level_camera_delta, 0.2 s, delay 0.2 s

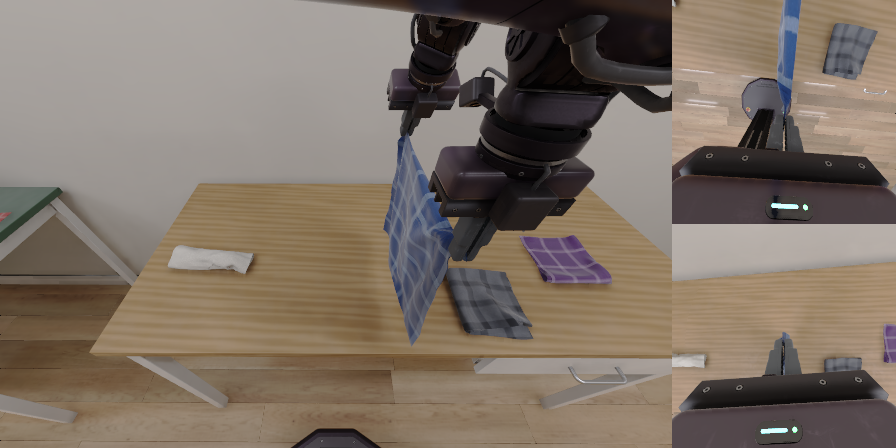R 148 234 511, -1 91 42, 100 0 1, 2. L 150 231 188, 0 100 0, 100 0 1, 3. Base. Head 0 45. Camera 1444, 0 71 70, 100 0 0

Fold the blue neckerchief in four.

R500500501500500500501 L500500499500500500501 B500500500 E500500
